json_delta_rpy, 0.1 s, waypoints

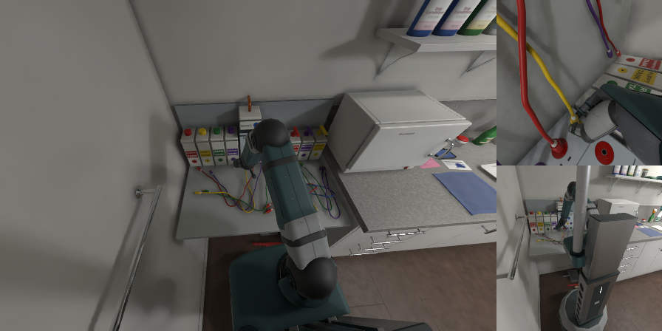R 696 65 899, 64 -51 -57, 34 86 -39, 2, tips 14 35 123, 16 59 125, 7 46 63. Base. Head -10 49. Camera 17 161 1660, 64 -11 -76, -17 -99 0

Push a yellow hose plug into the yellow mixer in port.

{"arm": {"position": {"x": 13.8, "y": -6.6, "z": 3.6}, "rotation": {"roll": 0.4, "pitch": -0.2, "yaw": 0.1}, "grip": 0.00, "thumb": {"thumb_x": 8.2, "thumb_y": 32.2, "thumb_z": -16.4}, "index": {"index_x": 6.2, "index_y": -31.6, "index_z": -17.4}, "middle": {"middle_x": 0.0, "middle_y": 0.0, "middle_z": 0.1}}, "base": {"forward": 0.2, "left": 0.0, "turn_left": 0.0}, "head": {"pan": -0.1, "tilt": 0.0}}
